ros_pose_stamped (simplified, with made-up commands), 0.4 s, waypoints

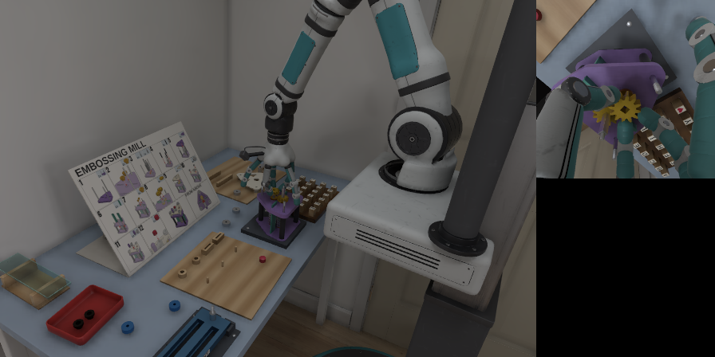R 437 -48 142, 0 0 -100, 5 -100 0, 27, tips 0 -22 146, 89 -29 145, 13 17 146, -13 17 146, -88 -29 145. Base. Camera -65 792 686, 47 -75 -46, -83 -55 5
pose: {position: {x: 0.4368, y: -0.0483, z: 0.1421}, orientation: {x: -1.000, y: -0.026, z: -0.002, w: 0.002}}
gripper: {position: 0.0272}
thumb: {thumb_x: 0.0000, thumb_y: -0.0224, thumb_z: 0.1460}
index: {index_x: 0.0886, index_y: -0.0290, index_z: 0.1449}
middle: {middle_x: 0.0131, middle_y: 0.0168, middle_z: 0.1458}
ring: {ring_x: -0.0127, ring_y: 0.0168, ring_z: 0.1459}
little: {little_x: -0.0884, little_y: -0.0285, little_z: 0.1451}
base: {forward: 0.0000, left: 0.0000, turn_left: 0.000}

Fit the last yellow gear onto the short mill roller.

pose: {position: {x: 0.4366, y: -0.0492, z: 0.1349}, orientation: {x: -1.000, y: -0.026, z: -0.002, w: 0.002}}
gripper: {position: 0.0124}
thumb: {thumb_x: 0.0000, thumb_y: -0.0120, thumb_z: 0.1410}
index: {index_x: 0.0882, index_y: -0.0290, index_z: 0.1450}
middle: {middle_x: 0.0103, middle_y: 0.0106, middle_z: 0.1427}
ring: {ring_x: -0.0104, ring_y: 0.0091, ring_z: 0.1422}
little: {little_x: -0.0885, little_y: -0.0284, little_z: 0.1450}
base: {forward: 0.0004, left: 0.0003, turn_left: 0.000}
